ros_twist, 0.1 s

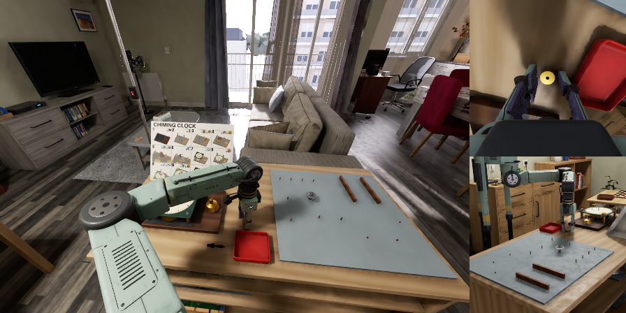R 660 -127 22, 0 0 -100, -100 -4 0, 38. Base. Camera 243 -14 606, 82 -13 -56, -16 -99 0

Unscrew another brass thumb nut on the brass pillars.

twist: {linear: {x: 0.000, y: -0.001, z: 0.049}, angular: {x: 0.00, y: 0.00, z: 0.00}}
gripper: {position: 0.038}
cmd_vel: {linear: {x: 0.000, y: 0.000}, angular: {z: 0.00}}
